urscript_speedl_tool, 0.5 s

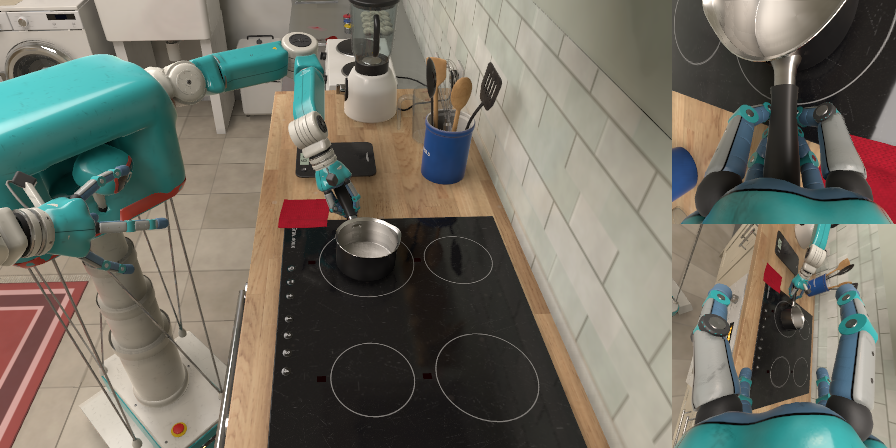R -315 481 576, 46 49 74, 89 -25 -39, 126, tips 0 -73 123, 72 0 123, 0 72 123, -72 0 123. L 27 757 929, 44 82 -36, -59 -3 -81, 4, tips 0 10 119, 9 0 119, 0 -7 123, -3 0 123. Camera 801, -1 65 76, 100 1 0

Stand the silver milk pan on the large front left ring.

speedl(in_tool([0.000, 0.000, 0.000, 0.00, 0.00, 0.00]), a=5) # right
rq_move(0) # right
set_thumb([0.000, 0.000, 0.000]) # right
set_index([0.000, 0.000, 0.000]) # right
set_middle([0.000, 0.000, 0.000]) # right
set_ring([0.000, 0.000, 0.000]) # right
speedl(in_tool([-0.003, 0.005, 0.000, 0.10, 0.04, 0.07]), a=5) # left
rq_move(200) # left
set_thumb([0.000, 0.029, 0.009]) # left
set_index([0.029, 0.002, 0.010]) # left
set_middle([0.001, -0.043, 0.008]) # left
set_ring([-0.041, 0.000, 0.009]) # left
